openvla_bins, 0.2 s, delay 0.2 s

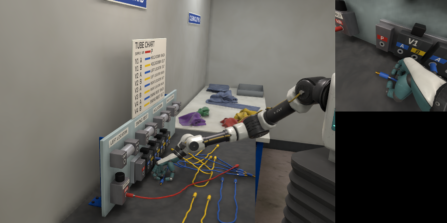R -24 324 1366, -11 98 -18, -98 -8 16, 10, tips 18 29 106, 18 65 108, 6 44 74, -10 41 66, -21 39 59. Base. Camera 1510, 3 -96 -26

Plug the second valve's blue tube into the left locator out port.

128 127 128 128 128 128 8 128 128 128 128 127 128 128 128 128 128 128 128 128 128 128 128 128 128
